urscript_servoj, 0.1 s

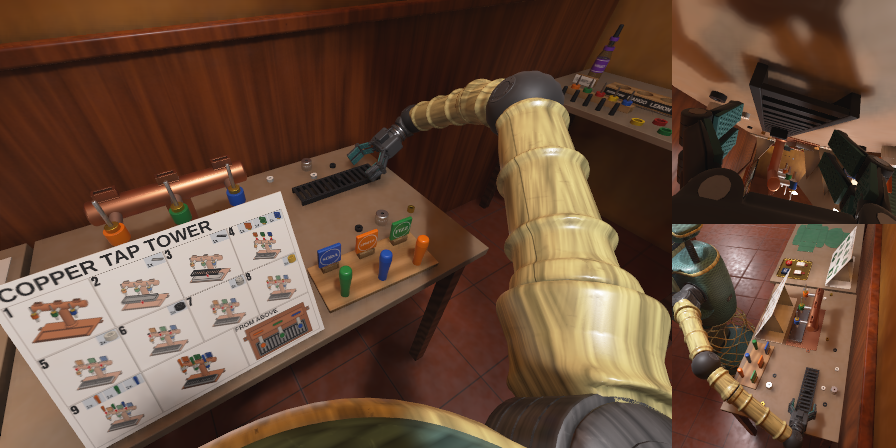R joints 107 39 23 52 16 -86 -124, 873 -448 762, -8 84 -53, -100 -10 0, 100. Torso joints 469. Base. Camera 126 -34 1321, 66 -29 -69, -40 -92 0
servoj([1.8596, 0.6868, 0.3970, 0.9006, 0.2844, -1.5090, -2.1632])
rq_move(26)
set_torso([0.469])
set_base([0.000, 0.000, 0.0000])

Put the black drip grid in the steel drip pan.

rq_move(108)
set_base([0.000, 0.000, -0.0005])
